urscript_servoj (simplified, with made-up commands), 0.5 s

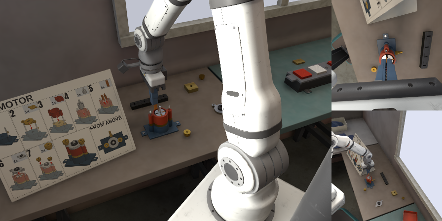R joints 16 15 125 0 40 -78, 450 -116 143, 0 0 -100, 88 -48 0, 2. Torso joints 496. Camera -44 389 698, 50 -57 -65, -77 -64 -3
servoj([0.2877, 0.2561, 2.1801, -0.0045, 0.7053, -1.3542])
rq_move(251)
set_torso([0.496])

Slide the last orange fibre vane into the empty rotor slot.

servoj([0.2875, 0.3012, 2.1983, -0.0049, 0.6410, -1.3533])
rq_move(249)
